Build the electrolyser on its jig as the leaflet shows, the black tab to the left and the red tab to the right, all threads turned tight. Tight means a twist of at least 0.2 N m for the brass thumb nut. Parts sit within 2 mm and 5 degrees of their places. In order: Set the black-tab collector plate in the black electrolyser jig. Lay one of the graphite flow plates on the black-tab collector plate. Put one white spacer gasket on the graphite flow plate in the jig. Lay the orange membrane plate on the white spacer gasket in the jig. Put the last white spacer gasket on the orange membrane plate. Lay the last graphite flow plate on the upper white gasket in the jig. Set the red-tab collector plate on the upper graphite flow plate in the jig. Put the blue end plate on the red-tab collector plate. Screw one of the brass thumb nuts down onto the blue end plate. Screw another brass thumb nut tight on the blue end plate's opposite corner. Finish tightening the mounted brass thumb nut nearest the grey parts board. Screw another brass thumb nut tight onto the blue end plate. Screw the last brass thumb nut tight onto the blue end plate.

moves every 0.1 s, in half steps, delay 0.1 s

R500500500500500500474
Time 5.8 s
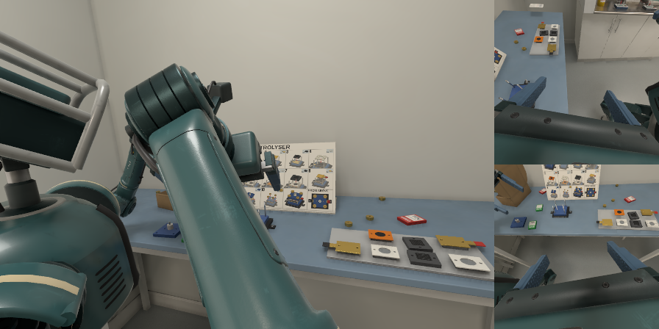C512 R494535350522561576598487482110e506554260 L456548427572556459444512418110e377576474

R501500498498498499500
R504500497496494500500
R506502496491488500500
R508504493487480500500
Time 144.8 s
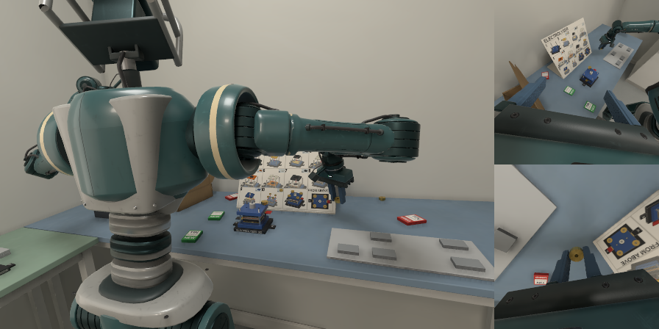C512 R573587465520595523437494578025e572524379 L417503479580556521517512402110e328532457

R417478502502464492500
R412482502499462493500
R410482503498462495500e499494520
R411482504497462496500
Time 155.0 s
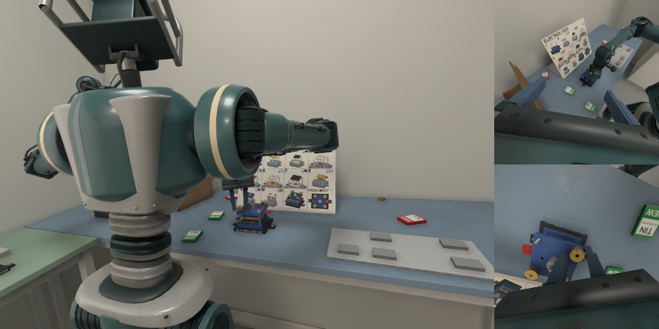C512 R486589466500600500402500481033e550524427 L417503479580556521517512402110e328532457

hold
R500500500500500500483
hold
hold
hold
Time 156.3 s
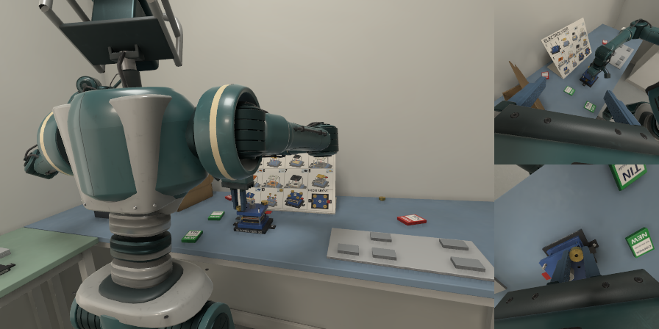C512 R486589466500600500423500564023e550528426 L417503479580556521517512402110e328532457

R500500500500610500500
R500500500500610500500
R500500500500610500500
R499500502500608500500
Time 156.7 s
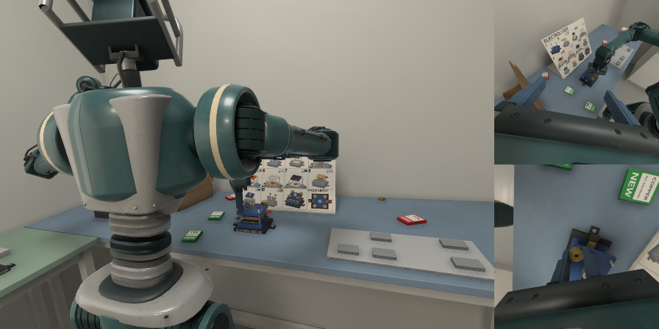C512 R486589466500600500490500600023e550531425 L417503479580556521517512402110e328532457

R499500502498608499500
R499500502500610500500
R499500502500610500500
R499500502500610500500
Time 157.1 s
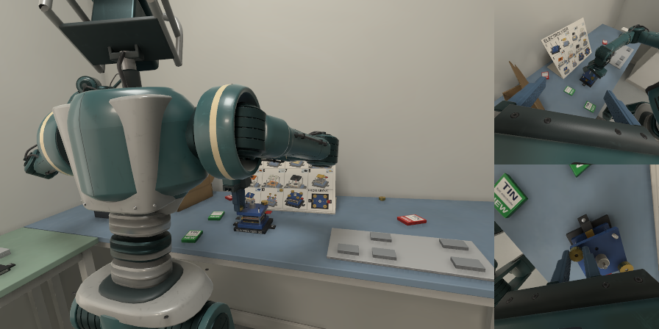C512 R486589466500600500563500578023e549534425 L417503479580556521517512402110e328532457

R499500502500610500500
R499500502500610500500
R499500502500610500500
R499500502500610500500
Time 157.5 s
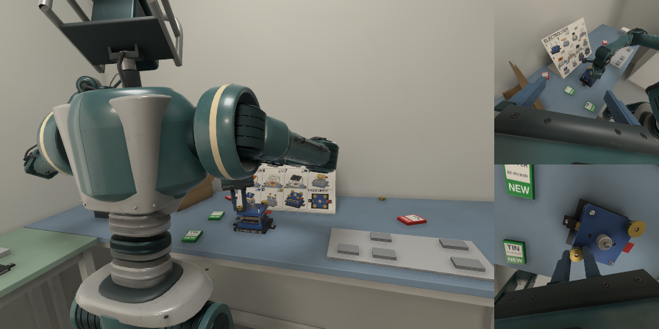C512 R486589466500600500599500510023e548538424 L417503479580556521517512402110e328532457

R499498502500610500500
R499498502500610500500
R499498502500608500500
R499498502500608500500
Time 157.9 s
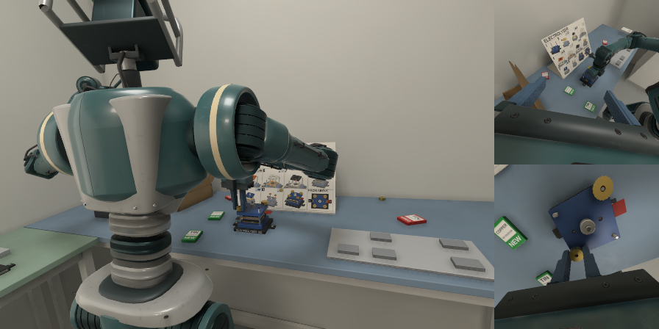C512 R486589466500600500577500437023e547543423 L417503479580556521517512402110e328532457

R499498502500610500500
R499498502500610500500
R499498502500602500500
R499498502500566500500
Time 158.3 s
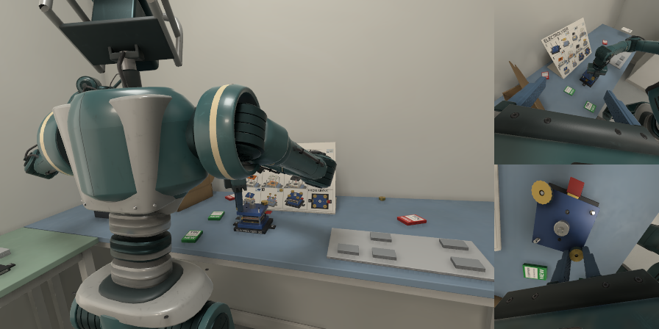C512 R486589466500600500510500401023e545548421 L417503479580556521517512402110e328532457

hold
R499498502500504500500
hold
R499498502500500500510
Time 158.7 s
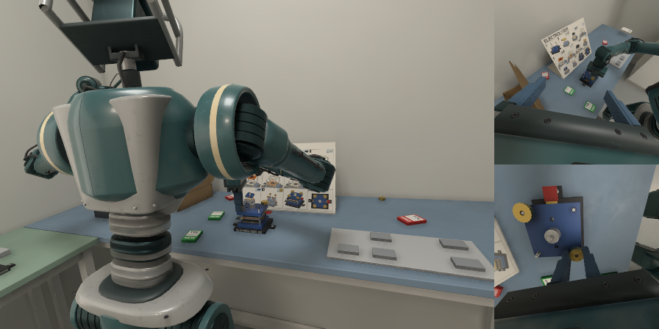C512 R486589466500600500481500402023e544550421 L417503479580556521517512402110e328532457

hold
hold
hold
R501502498500492500500
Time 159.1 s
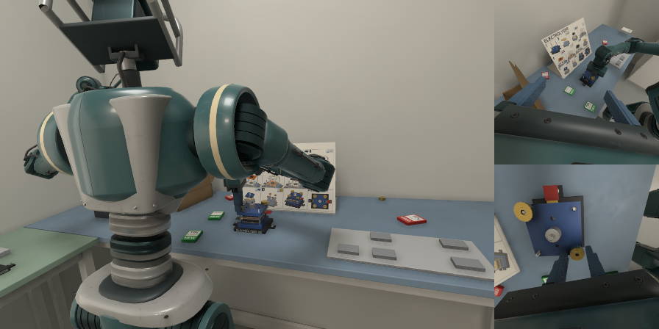C512 R486588466500600500481500402033e544550421 L417503479580556521517512402110e328532457

R501500498500456500500
R501500498500416500500
R500500500500394500500
R500500500500392500500
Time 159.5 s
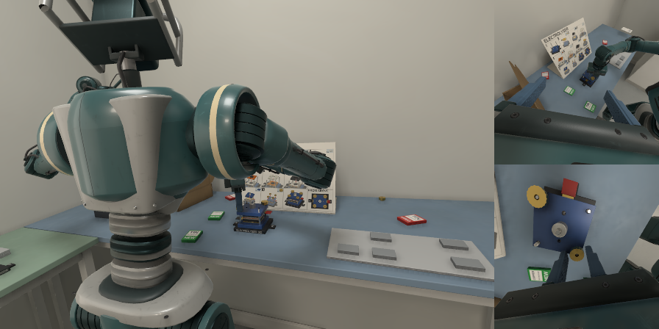C512 R486589466500600500520500402033e545548421 L417503479580556521517512402110e328532457

R500500500500392500500
R500500500500390500500
R500500500500390500500
R502500501500390500500
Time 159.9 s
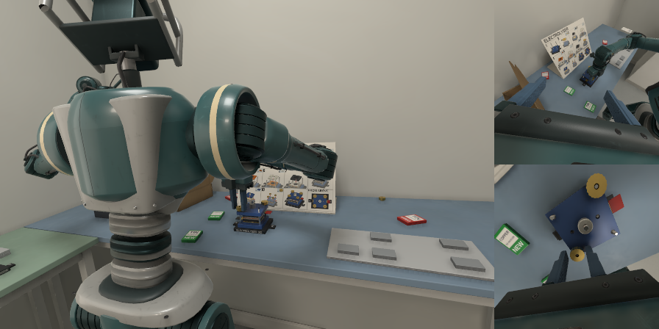C512 R486589466500600500583500445033e547543423 L417503479580556521517512402110e328532457

R500500500499390502500
R500500500499390502500
R500500500502390501500
R503500499502390501500
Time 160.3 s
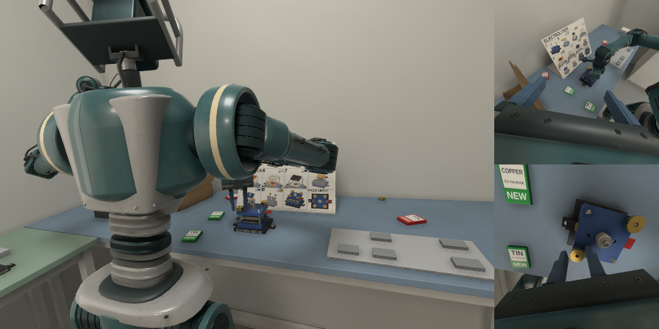C512 R486589466500600500598500520033e548538424 L417503479580556521517512402110e328532457

R500500500500392500500
R500500500500392500500
R500500500500390500500e504476506
R500500500500390500500
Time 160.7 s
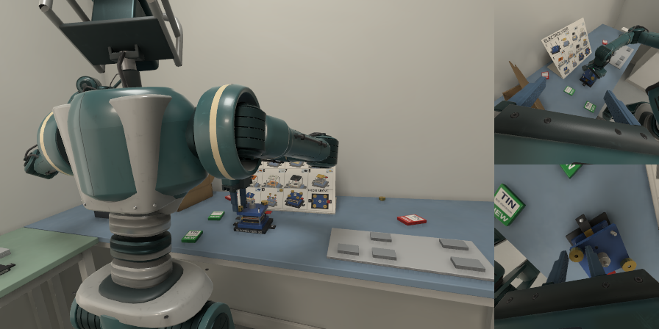C512 R486589466500600500555500583033e549535425 L417503479580556521517512402110e328532457

R500500500500390500500
R500500500500390500500
R500500500500390500500
R500498500502390501500
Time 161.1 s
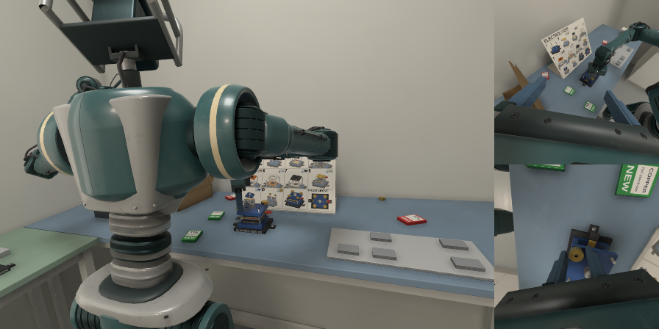C512 R486589466500600500480500598033e549530426 L417503479580556521517512402110e328532457

R500500500500390500500
R500500500500390500500
R500500500500392500500
R500500500500392500500
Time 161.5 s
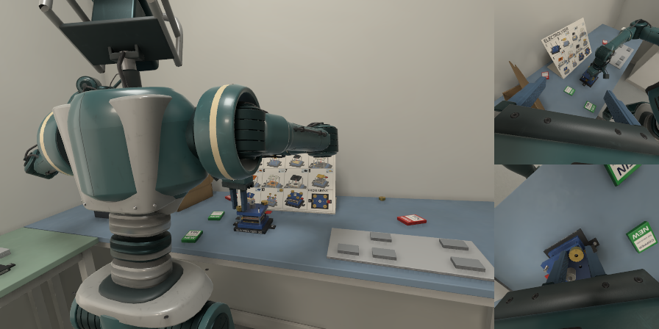C512 R486589466500600500416500555033e550528426 L417503479580556521517512402110e328532457

R500498500500390500500
R500500500500390500500
R500500500500390500500
R500500500500398500500
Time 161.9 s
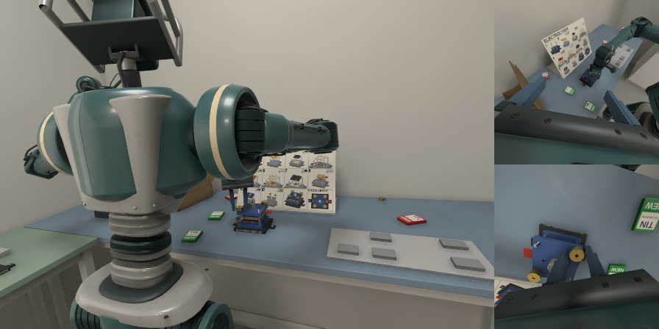C512 R486589466500600500402500480033e550525427 L417503479580556521517512402110e328532457

R500500500500434500500
R500500500500474500500
hold
R500500500500500500500
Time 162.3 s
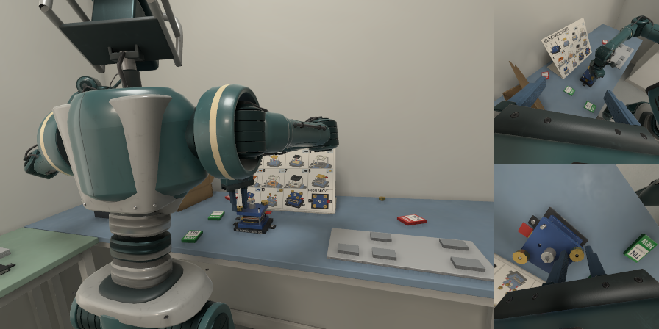C512 R486589466500600500417500444033e550523427 L417503479580556521517512402110e328532457

hold
R500500500500500500482
hold
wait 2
R502500501500508500500
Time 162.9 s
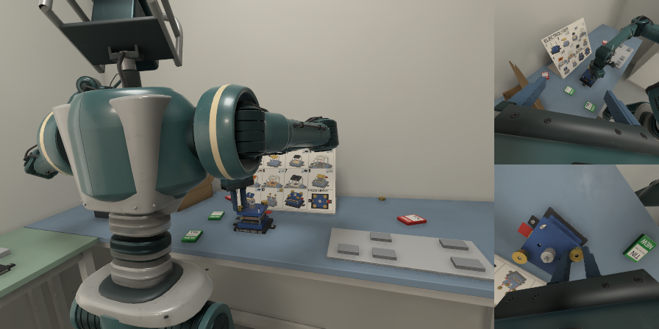C512 R486589466500600500417500444024e550524427 L417503479580556521517512402110e328532457

R502500501500544500500
R502500501500584500500
R502500501500606500500
R502500501500610500500
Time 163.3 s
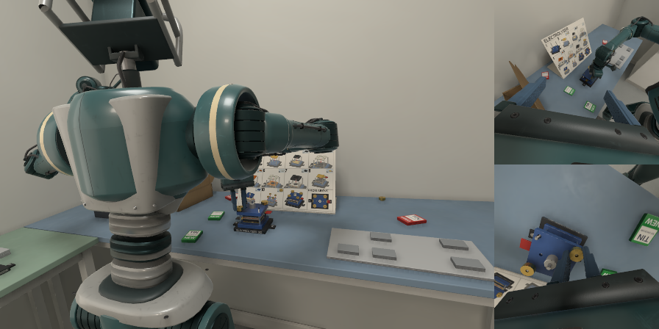C512 R486589466500600500402500480023e550525427 L417503479580556521517512402110e328532457

R500500500500610500500e501506498
R500500500498610499500
R500500500498610499500
R500500500500608500500
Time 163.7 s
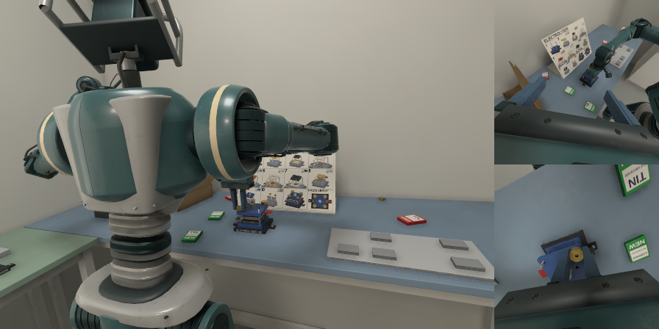C512 R486589466500600500417500555023e550526427 L417503479580556521517512402110e328532457

R500500500500608500500
R500500500500610500500
R500500500500610500500
R500500500500610500500
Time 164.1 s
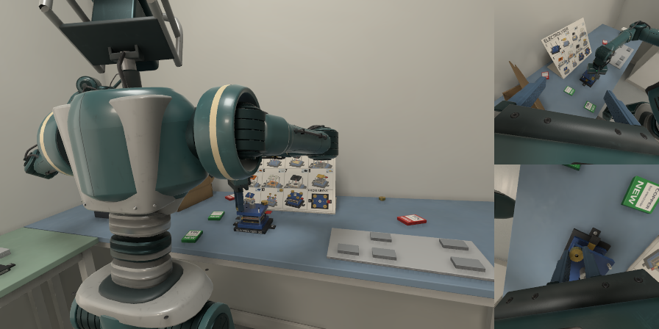C512 R486589466500600500480500598023e550530426 L417503479580556521517512402110e328532457

R500500500500610500500
R500500500500610500500
R499500502500610500500
R499500502500610500500
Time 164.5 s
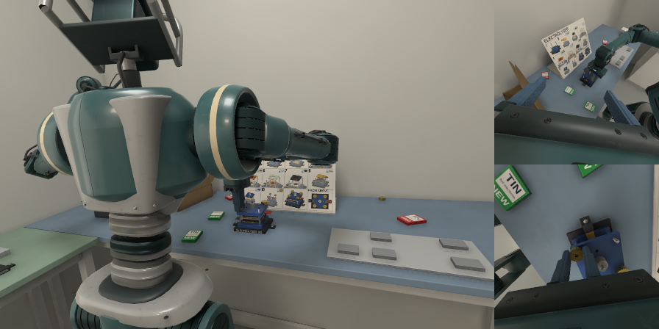C512 R486589466500600500555500584023e549533425 L417503479580556521517512402110e328532457

R499500502499610502500
R499498502499610502500
R499498502500610500500
R499498502500608500500
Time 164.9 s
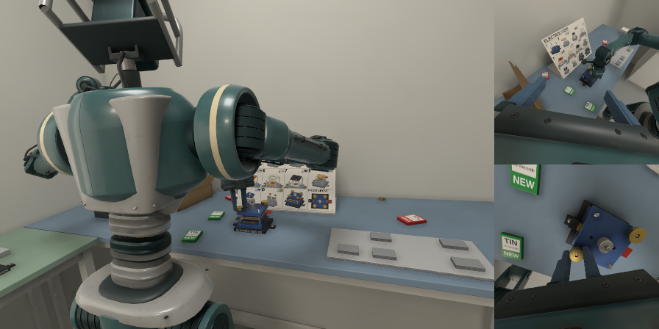C512 R486589466500600500598500520023e549537424 L417503479580556521517512402110e328532457

R499498502500608500500
R499498502500610500500
R499498502499610502500
R499498502499610502500
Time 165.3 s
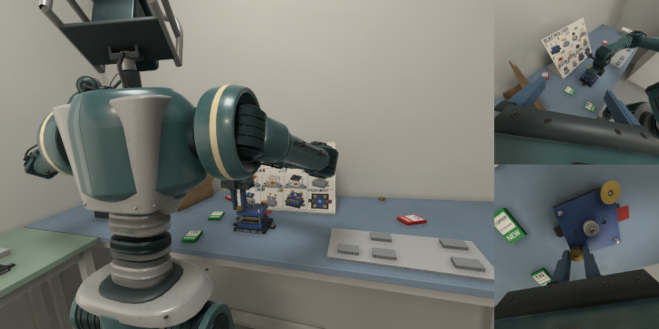C512 R486589466500600500584500445023e548541423 L417503479580556521517512402110e328532457

R499498502500610500500
R499498502500610500500
R499498502500610500500
R499498502500602500500
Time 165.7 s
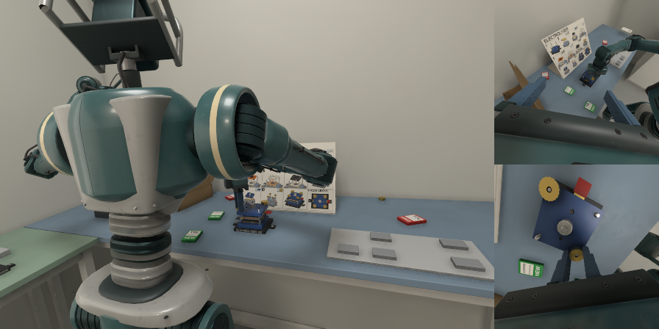C512 R486589466500600500521500402023e546546422 L417503479580556521517512402110e328532457

R499498502500566500500
R499498502500526500500
hold
hold
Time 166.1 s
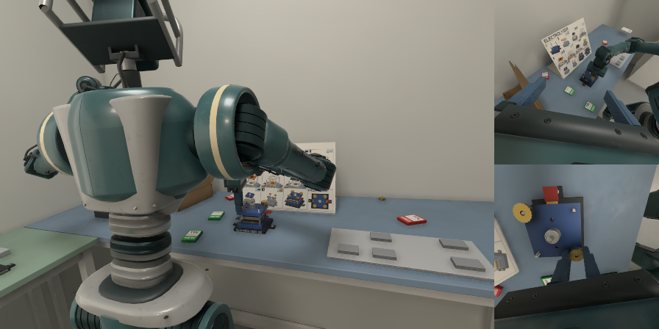C512 R486589466500600500481500402023e544549421 L417503479580556521517512402110e328532457

R499498502500500500510
hold
hold
hold
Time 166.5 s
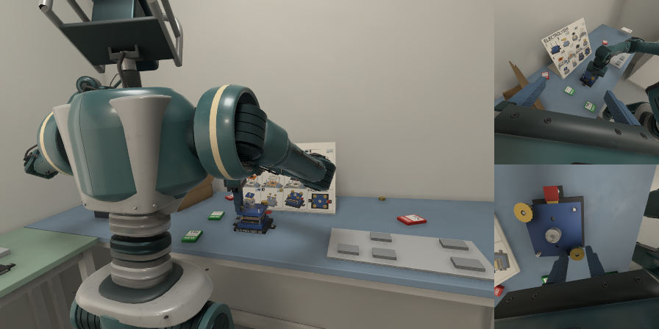C512 R486588466500600500481500402033e544549421 L417503479580556521517512402110e328532457

R501500498500496500500
R501500498500484500500
R501500498500468500500
R501500498500450500500
R500500500500434500500
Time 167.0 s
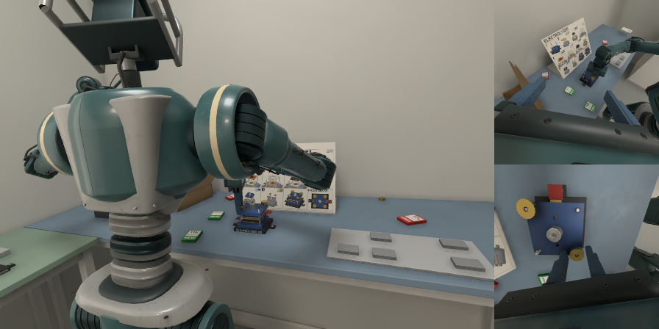C512 R486589466500600500492500400033e545548421 L417503479580556521517512402110e328532457

R500500500500414500500
R500500500500400500500
R501500498500392500500
R500500500500392500500
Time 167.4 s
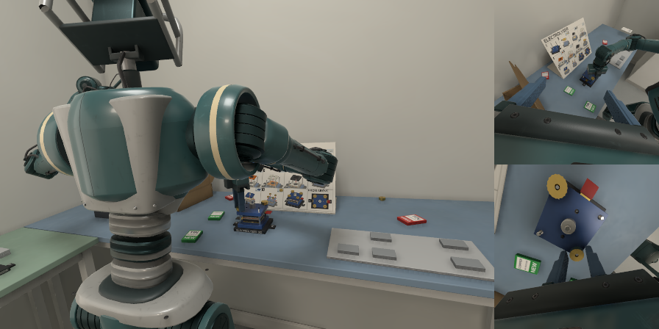C512 R486589466500600500548500412033e546545422 L417503479580556521517512402110e328532457

R500500500500390500500
R500500500500390500500
R502500501500390500500
R500500500500390500500
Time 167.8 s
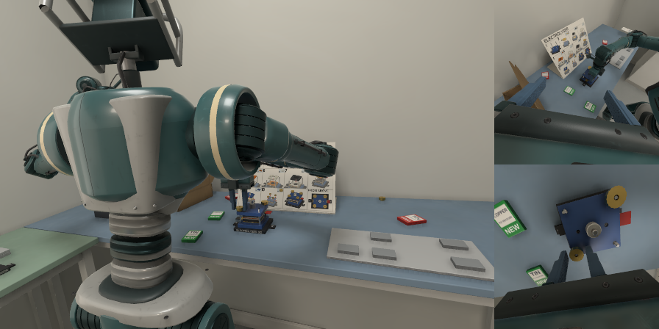C512 R486589466500600500596500472033e548540423 L417503479580556521517512402110e328532457

R500500500500392500500
R501500498500392500500
R500500500502390501500
R500500500500390500500
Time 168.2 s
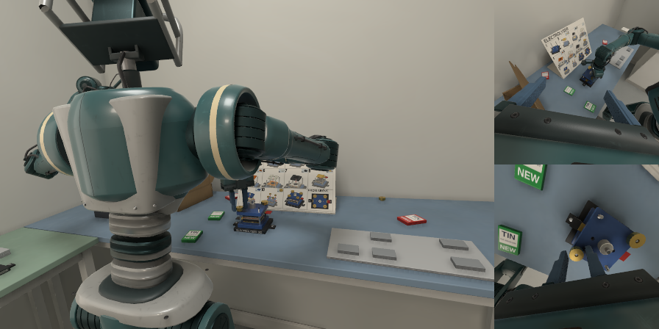C512 R486589466500600500588500548033e549536424 L417503479580556521517512402110e328532457

R500500500500390500500
R500500500499390502500
R500500500499390502500
R502500501500390500500e502478505
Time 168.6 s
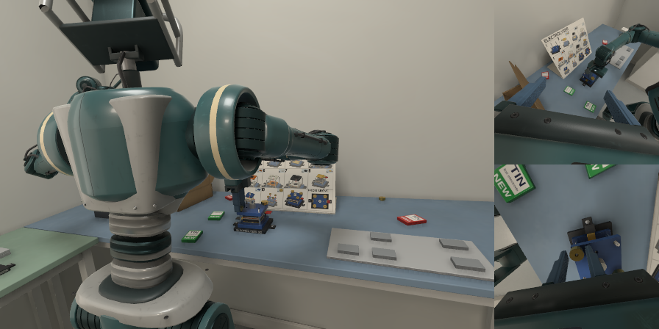C512 R486589466500600500528500596033e550533425 L417503479580556521517512402110e328532457

R500500500500390500500
R500498500502390501500
R500500500500390500500
R500500500500392500500
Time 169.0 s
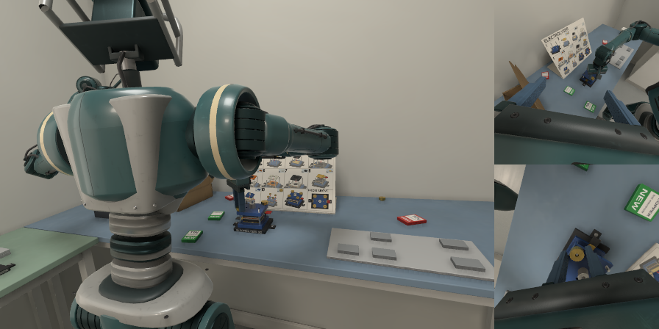C512 R486589466500600500452500588033e550529426 L417503479580556521517512402110e328532457

R500500500500392500500
R500500500500390500500
R500500500500390500500
R500500500500390500500
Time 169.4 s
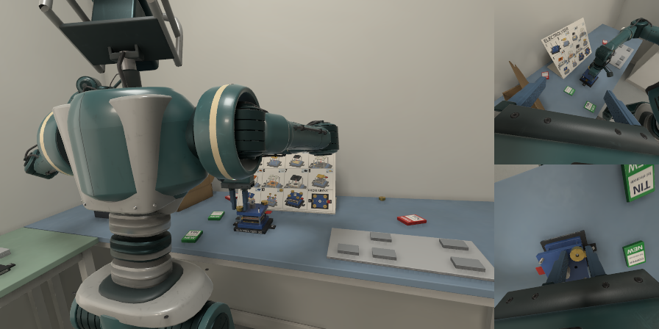C512 R486589466500600500404500528033e550526426 L417503479580556521517512402110e328532457

R500500500502390501500
R500500500500398500500
R500500500500434500500
R500500500500474500500
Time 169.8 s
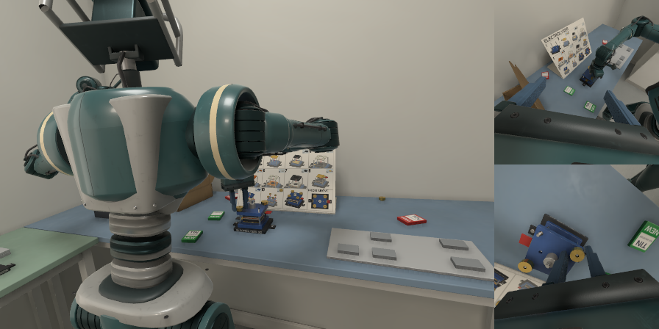C512 R486589466500600500411500454033e550524427 L417503479580556521517512402110e328532457

hold
R500500500500500500500
hold
R500500500500500500482
hold
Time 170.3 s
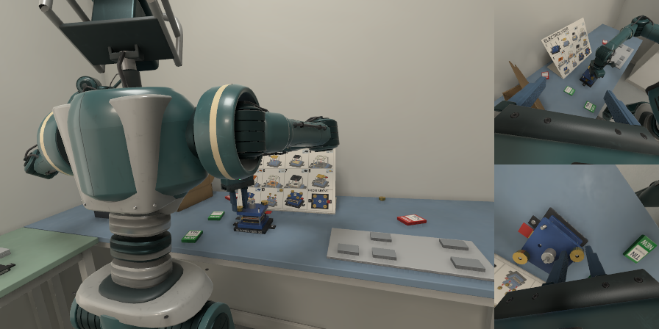C512 R486589466500600500418500443033e550523427 L417503479580556521517512402110e328532457

hold
hold
R502500501500508500500
R502500501500544500500
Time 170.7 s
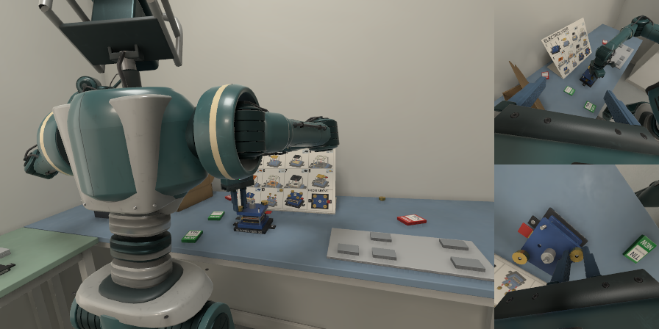C512 R486589466500600500417500444023e550523427 L417503479580556521517512402110e328532457

R502500501500584500500
R502500501500606500500
R502500501500610500500e501506498
R502500501498610499500
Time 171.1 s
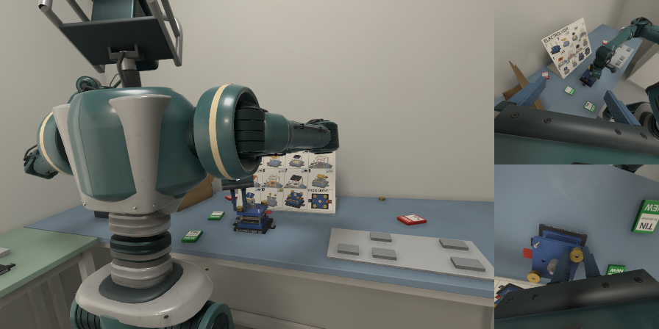C512 R486589466500600500400500498023e550525427 L417503479580556521517512402110e328532457

R502498501498612499500
R502498501500612500500
R504498502500612500500
R504498502500610500500
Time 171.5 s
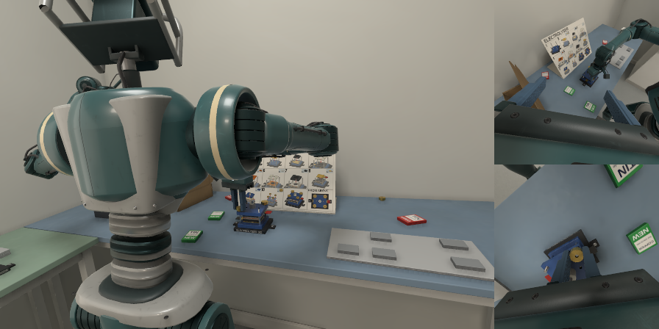C512 R486589466500600500428500569023e550527426 L417503479580556521517512402110e328532457

R504498500500612500500
R504498500500612500500
R504498500498612499500
R504498500498612499500
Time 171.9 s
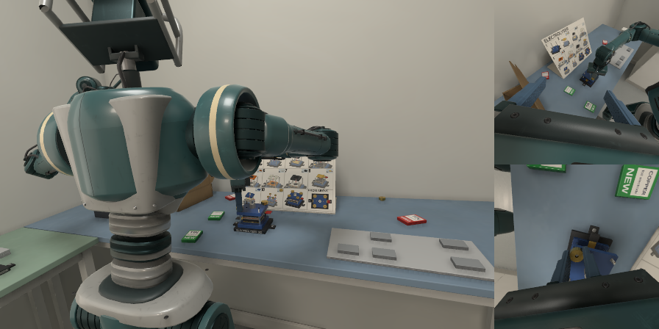C512 R486589466500600500498500600023e550530426 L417503479580556521517512402110e328532457

R503498499498610499500
R503498499498610499500
R504498497498612499500
R504498497498612499500
